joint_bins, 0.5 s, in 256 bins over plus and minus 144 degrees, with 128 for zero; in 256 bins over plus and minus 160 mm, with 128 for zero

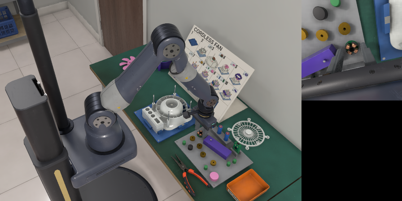R joints 20 47 96 1 37 -21, 461 -147 28, 0 1 -100, 0 100 1, 41. Torso joints 468. Base. Camera -215 -755 1128, 38 58 -72, 84 -55 1

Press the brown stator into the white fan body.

128 129 128 128 127 128 2 128 128 128 128
